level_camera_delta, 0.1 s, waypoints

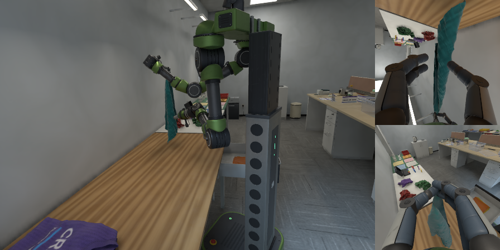R -147 25 1641, 66 31 68, 72 0 -69, 0, tips 0 -5 145, 12 -2 146, -12 4 147. L -70 350 1460, -25 37 90, -96 0 -27, 37, tips 0 28 146, 12 -26 147, -12 -26 146. Base. Camera 1411, -2 27 96, 100 6 0

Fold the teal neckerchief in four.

R500500500500499500500t500523486i500484490m500479489 L500499500499501500501t500500501i500499501m500500500 B500500500
